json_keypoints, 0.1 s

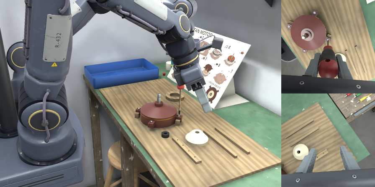R 466 -303 224, 38 -21 -90, -50 -87 0, 52. L 545 -58 213, 0 0 -100, 85 -53 0, 33. Base. Camera 9 -875 568, 38 83 -41, 91 -42 0
{"right": {"points": [419.8, -277.8, 332.0, 483.4, -272.0, 224.2, 447.7, -334.5, 223.9]}, "left": {"points": [544.5, -57.4, 333.3, 567.0, -71.6, 213.4, 522.5, -43.5, 213.2]}, "base": [0.0, 0.0, 0.000]}

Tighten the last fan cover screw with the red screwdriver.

{"right": {"points": [419.8, -277.5, 332.0, 483.3, -271.9, 224.2, 447.7, -334.4, 223.9]}, "left": {"points": [543.9, -57.9, 332.9, 554.5, -58.3, 212.9, 533.6, -57.1, 212.9]}, "base": [0.1, 0.0, 0.000]}
